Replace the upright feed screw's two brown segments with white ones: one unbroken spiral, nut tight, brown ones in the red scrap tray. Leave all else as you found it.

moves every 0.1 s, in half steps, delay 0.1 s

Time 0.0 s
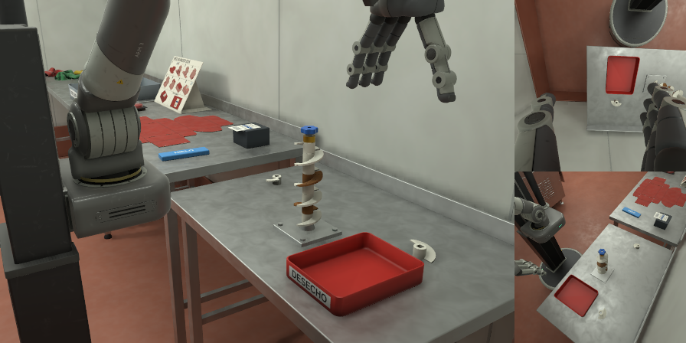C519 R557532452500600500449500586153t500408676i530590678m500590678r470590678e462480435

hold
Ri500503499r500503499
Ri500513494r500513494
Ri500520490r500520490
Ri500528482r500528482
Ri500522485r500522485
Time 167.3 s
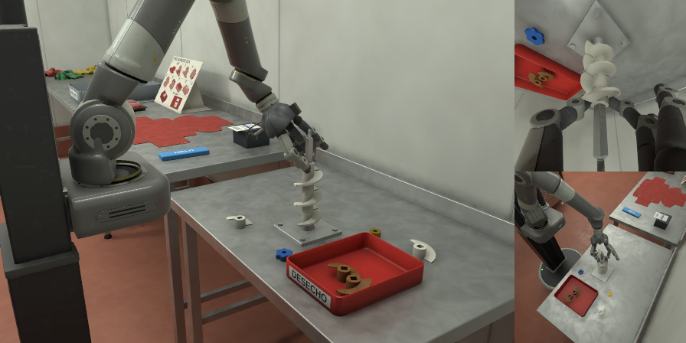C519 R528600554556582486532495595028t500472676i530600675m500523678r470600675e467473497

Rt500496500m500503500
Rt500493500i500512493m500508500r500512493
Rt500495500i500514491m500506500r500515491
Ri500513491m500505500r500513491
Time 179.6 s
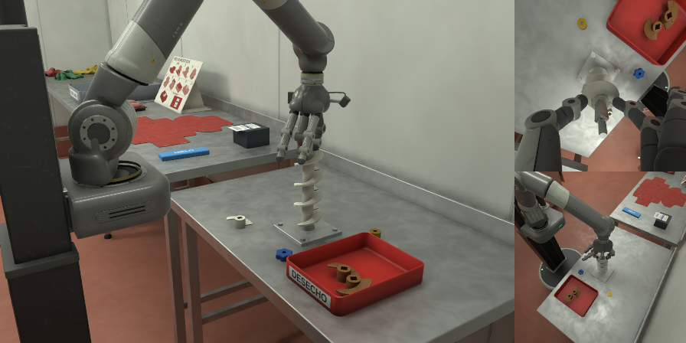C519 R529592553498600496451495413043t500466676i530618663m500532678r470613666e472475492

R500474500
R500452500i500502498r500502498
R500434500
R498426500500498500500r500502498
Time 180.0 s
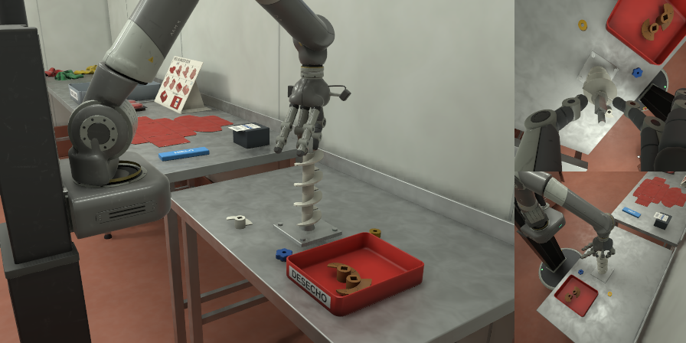C519 R529586553498600496451495413044t500466676i530624658m500532678r470623658e469473492

R494428501500496500500r500503497
R485446505500486502500
R474468507501476506500e490492490
R468490508502470509500
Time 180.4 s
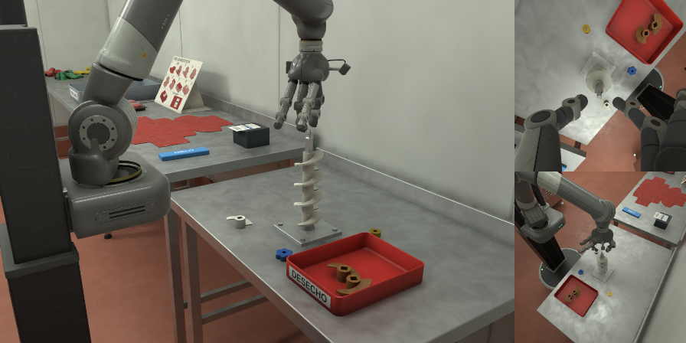C519 R528571553498600496456496410044t500466676i530624657m500532678r470622659e463470491

R464506506501466508500
R460512509501464506500
R460512509501464506500
R462512507501464508500
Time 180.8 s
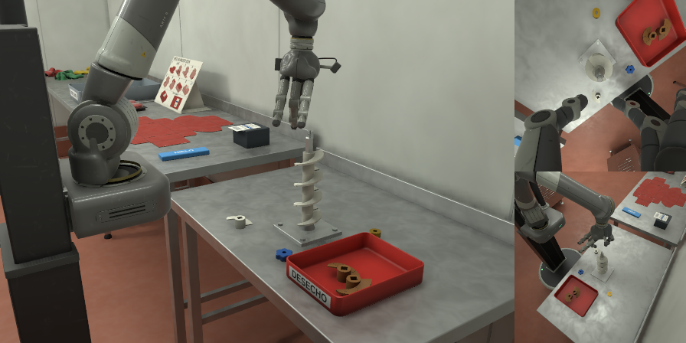C519 R519571555494600496480495402044t500466676i530624657m500532678r470622659e461468489

R462512507501464508500
R462512509501466508500
R460512509499466508500
R462512509499466508500e510506500
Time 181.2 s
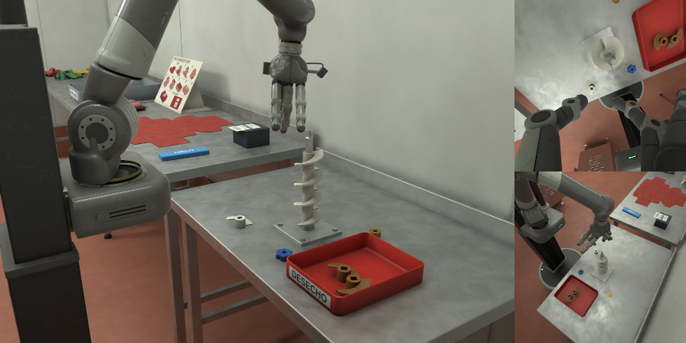C519 R511574557489599494508495400044t500466676i530624657m500532678r470622659e461468489

R462512509499464508500
R462514507497464508500
R462514509497466506500
R461514511497466506500
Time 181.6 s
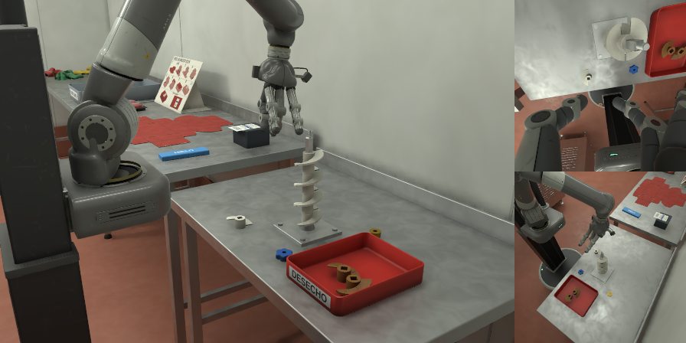C519 R502577559487598489536494407044t500466676i530624657m500532678r470622659e462469490

R462514507497464508500
R466516508495464507500
R468516508495466505500
R468518508495466505500
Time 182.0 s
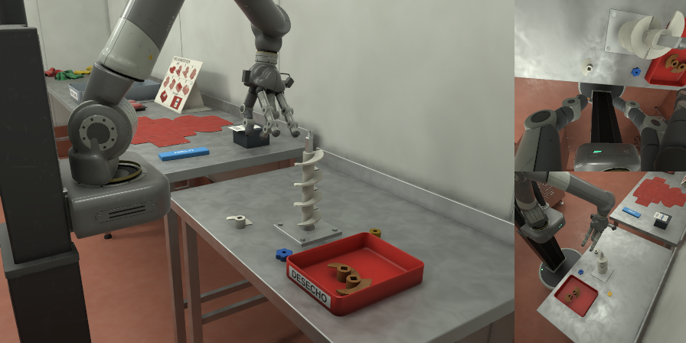C519 R494580560486597482560494421044t500466676i530624657m500532678r470622659e464470493

R470520507495466505500e518512513
R472522507495466505500
R474524507495464505500
R475524505493464503500
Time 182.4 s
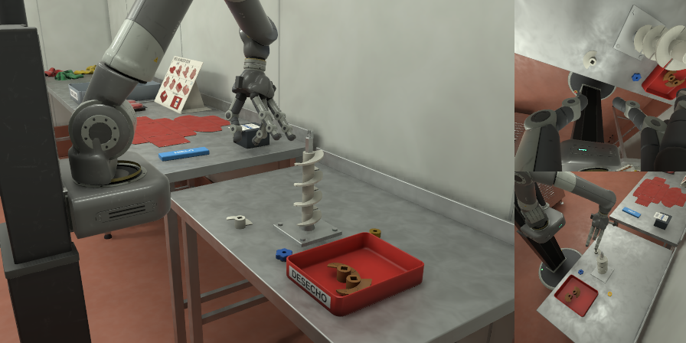C519 R487584562488596474580494440044t500466676i530624657m500532678r470622659e467473497

R477526504493466503500
R481528505493466503500
R483528505493464503500
R483530505494464501500
